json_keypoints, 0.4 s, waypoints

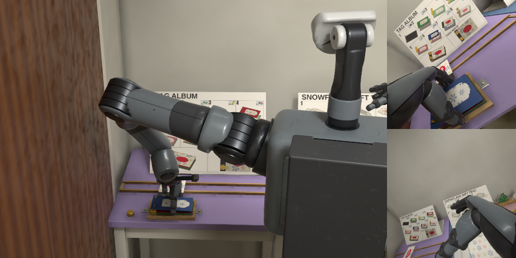R 490 -92 1213, 12 86 -50, 99 -15 -1, 96, tips 17 -13 122, 29 106 123, 6 107 125, -18 107 121. L 424 478 835, 1 2 -100, -98 -21 -2, 75, tips 17 0 124, 28 -91 124, 6 -92 124, -13 -42 57. Base. Camera -1015 39 1787, 88 23 -42, 25 -97 -1
{"right": {"points": [475.0, -194.9, 1273.2, 432.5, -83.7, 1213.2, 547.2, -100.8, 1212.4], "thumb": [16.8, -12.7, 121.9], "index": [29.1, 106.0, 123.5], "middle": [5.6, 107.0, 124.6], "ring": [-18.0, 106.8, 121.1]}, "left": {"points": [422.8, 475.5, 954.9, 377.9, 467.7, 834.1, 471.0, 487.3, 835.7], "thumb": [16.9, 0.0, 123.5], "index": [27.7, -91.4, 124.5], "middle": [5.6, -92.0, 124.5], "ring": [-13.5, -41.9, 56.9]}, "base": [0.0, 0.0, 0.000]}

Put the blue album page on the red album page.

{"right": {"points": [475.0, -195.0, 1273.2, 432.4, -83.8, 1213.2, 547.2, -100.9, 1212.4]}, "left": {"points": [422.6, 475.5, 954.1, 374.2, 467.0, 833.3, 474.3, 488.1, 835.0], "thumb": [16.5, 4.2, 123.4], "index": [27.8, -95.7, 124.5], "middle": [5.6, -96.0, 124.5], "ring": [-13.4, -42.0, 56.8]}}
